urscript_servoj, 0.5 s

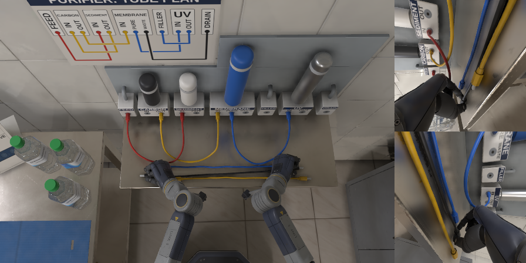R joints 13 13 -40 81 -47 -69 18, 524 -227 13, 8 -71 -70, 100 7 4, 6, tips 15 31 124, 16 61 125, 6 44 74, -10 40 66, -21 39 59. L joints 23 8 -42 85 -49 -68 17, 501 273 13, 1 71 -70, -100 -3 -5, 2, tips 13 -34 125, 16 -57 126, 7 -45 62, -10 -43 56, -22 -42 51. Torso joints 698. Base. Camera 253 106 1212, 32 0 -95, 0 -100 0
servoj([0.2215, 0.2183, -0.6932, 1.4088, -0.8271, -1.2057, 0.3147]) # right
rq_move(240) # right
set_thumb([0.015, 0.031, 0.124]) # right
set_index([0.016, 0.061, 0.125]) # right
set_middle([0.006, 0.044, 0.074]) # right
set_ring([-0.010, 0.040, 0.066]) # right
set_little([-0.021, 0.039, 0.059]) # right
servoj([0.3969, 0.1417, -0.7343, 1.4847, -0.8560, -1.1893, 0.2941]) # left
rq_move(250) # left
set_thumb([0.013, -0.034, 0.125]) # left
set_index([0.016, -0.057, 0.126]) # left
set_middle([0.007, -0.045, 0.062]) # left
set_ring([-0.010, -0.043, 0.056]) # left
set_little([-0.022, -0.042, 0.051]) # left
set_torso([0.698])
set_base([0.000, 0.000, 0.0000])

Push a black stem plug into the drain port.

servoj([0.2213, 0.2191, -0.6930, 1.4071, -0.8267, -1.2051, 0.3160]) # right
rq_move(255) # right
set_thumb([0.016, 0.049, 0.120]) # right
set_index([0.019, 0.043, 0.120]) # right
set_middle([0.006, 0.044, 0.072]) # right
set_ring([-0.010, 0.041, 0.064]) # right
set_little([-0.021, 0.039, 0.057]) # right
servoj([0.3963, 0.1430, -0.7346, 1.4831, -0.8548, -1.1900, 0.2942]) # left
rq_move(255) # left
set_thumb([0.016, -0.051, 0.120]) # left
set_index([0.019, -0.041, 0.120]) # left
set_middle([0.006, -0.045, 0.063]) # left
set_ring([-0.011, -0.042, 0.056]) # left
